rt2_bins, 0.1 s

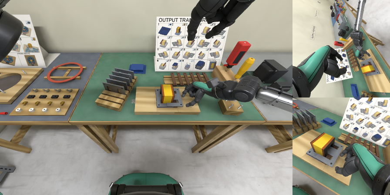R 463 -189 47, -4 41 -91, 99 12 1, 26, tips 15 18 124, 15 75 125, 6 43 73, -10 40 66, -21 39 59. L 402 -122 354, 42 8 -90, -20 98 -1, 15, tips 15 -26 124, 15 -68 126, 6 -44 74, -10 -40 66, -22 -39 59. Base. Head 0 42. Camera 147 0 448, 64 0 -77, 0 -100 0

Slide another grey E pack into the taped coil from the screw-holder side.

0 128 128 127 128 128 128 185 128 128 128 128 128 128 128 128 128 128 128 128 128 128 128 128 128 128 128 128 128 215 128 128 128 128 128 128 128 128 128 128 128 128 128 128 128 128 128 128 128 128
